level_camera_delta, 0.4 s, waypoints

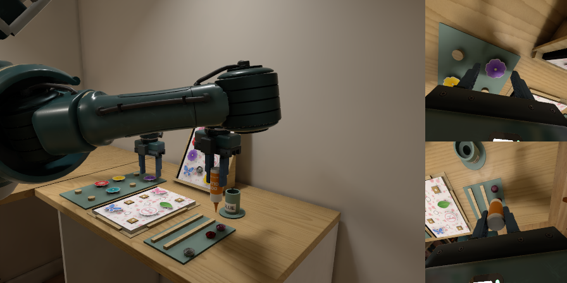R 15 270 737, 0 100 1, 78 0 -63, 30. L -228 385 1118, 1 100 -1, 86 -1 -50, 66. Base. Camera 419, 0 23 97, 100 -2 0

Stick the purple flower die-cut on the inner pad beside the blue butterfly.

R500500500500500500495 L499515499501500500491 B500500500
